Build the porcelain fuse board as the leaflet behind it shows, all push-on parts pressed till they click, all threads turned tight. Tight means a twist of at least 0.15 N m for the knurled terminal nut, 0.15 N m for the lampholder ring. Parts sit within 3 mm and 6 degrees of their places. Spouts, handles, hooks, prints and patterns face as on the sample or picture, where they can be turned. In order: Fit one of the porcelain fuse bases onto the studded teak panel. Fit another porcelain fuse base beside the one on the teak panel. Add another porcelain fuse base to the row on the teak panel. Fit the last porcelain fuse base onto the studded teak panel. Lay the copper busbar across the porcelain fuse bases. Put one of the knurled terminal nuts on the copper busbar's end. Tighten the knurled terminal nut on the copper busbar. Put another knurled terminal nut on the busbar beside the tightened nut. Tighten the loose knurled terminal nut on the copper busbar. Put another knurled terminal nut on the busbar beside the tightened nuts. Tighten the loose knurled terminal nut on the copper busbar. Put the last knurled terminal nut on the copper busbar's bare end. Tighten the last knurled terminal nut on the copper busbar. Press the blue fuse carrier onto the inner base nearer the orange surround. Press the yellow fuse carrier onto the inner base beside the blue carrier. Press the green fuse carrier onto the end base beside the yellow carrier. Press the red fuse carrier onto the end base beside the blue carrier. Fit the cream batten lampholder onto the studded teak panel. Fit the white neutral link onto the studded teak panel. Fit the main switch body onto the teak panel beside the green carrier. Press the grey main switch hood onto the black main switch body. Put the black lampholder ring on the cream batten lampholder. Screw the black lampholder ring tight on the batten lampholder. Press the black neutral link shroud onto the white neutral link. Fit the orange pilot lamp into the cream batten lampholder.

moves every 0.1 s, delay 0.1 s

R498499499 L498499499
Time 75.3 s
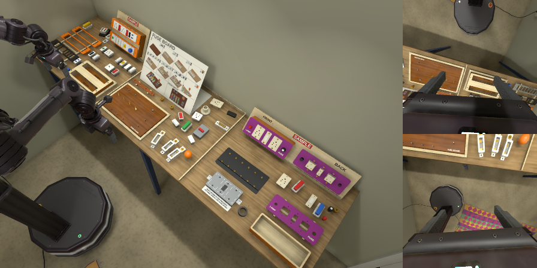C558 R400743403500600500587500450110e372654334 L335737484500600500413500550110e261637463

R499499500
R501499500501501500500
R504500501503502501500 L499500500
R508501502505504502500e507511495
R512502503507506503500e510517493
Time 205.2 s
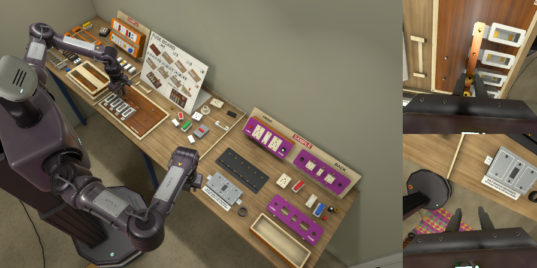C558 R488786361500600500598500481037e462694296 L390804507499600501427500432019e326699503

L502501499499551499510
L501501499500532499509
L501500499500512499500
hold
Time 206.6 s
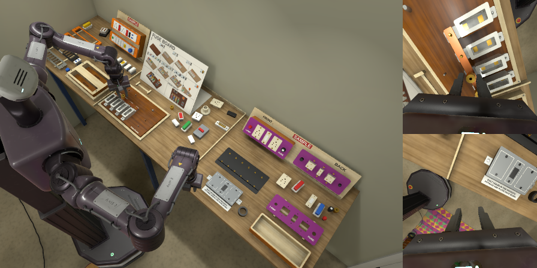C558 R488786361500600500598500481037e462694296 L391804507500600500408500460028e326699503

L499499500500441500500
L499500500500440500500e501503500
L499500499500440500500
L499499499500441500500
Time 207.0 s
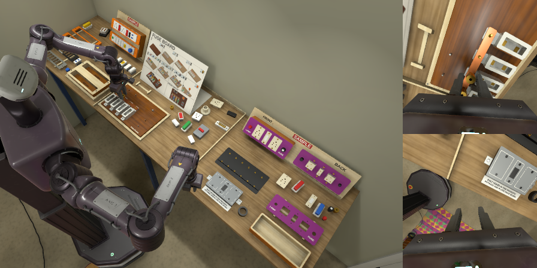C558 R488786362500600500598500481037e462694296 L391804507500600500484500401028e325701503

L499499500500441500500
L499499500500440500500e502502501
L499500499500441500500
L500499499500441500500
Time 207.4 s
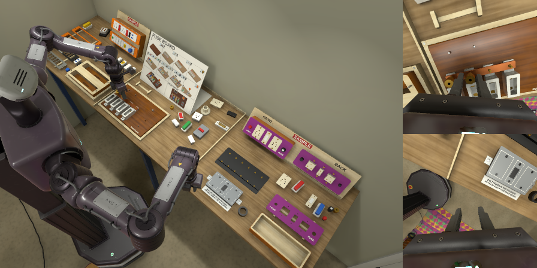C558 R488786361500600500598500481037e462694296 L391804507500600500567500426028e324703503

L498500499500440500500
L499499499500440500500e501503500
L499499499500441500500
L499500500500441500500
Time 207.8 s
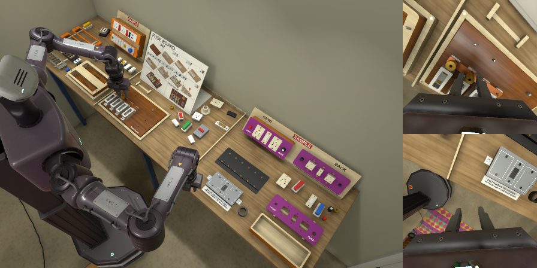C558 R488786361500600500598500481037e462693296 L391804507500600500600500507028e324704503

L499500499500441500500
L500499499500441500500e504500501
L500499499500441500500
L500499500500440500500
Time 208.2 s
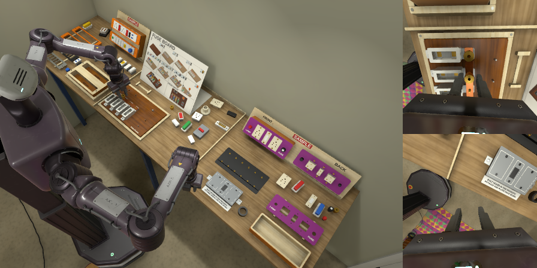C558 R488786362500600500598500481037e462694296 L391804507500600500557500582028e323705503

L498499500500440500500
L499500500500441500500
L499500499500441500472
L499499499500441500500e502502500
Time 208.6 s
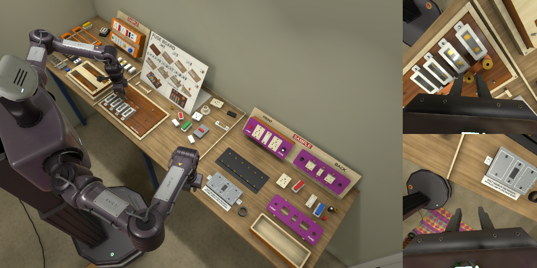C558 R488786362500600500598500481037e462694296 L391804507500600500471500596028e322707503

L499499499500445500500
L500500499500465500500
hold
hold
